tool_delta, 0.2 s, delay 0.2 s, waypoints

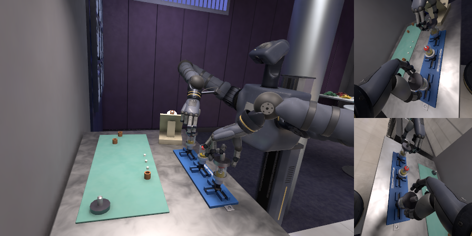R 90 293 855, 0 100 1, -19 1 -98, 57, tips 15 11 124, 24 82 125, 6 83 125, -10 40 66, -21 39 60. L 167 294 599, 0 100 0, 86 0 -52, 57, tips 15 -11 124, 24 -83 126, 6 -82 125, -10 -40 66, -22 -39 59. Base. Camera 1281, 2 27 96, 100 -8 0

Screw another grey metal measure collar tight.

R500500500499500426501t500500500i500500500m500500500r500500500l500500500 L500500500500500423501t500499500i500500500m500500500r500500499l501500500 B499500500
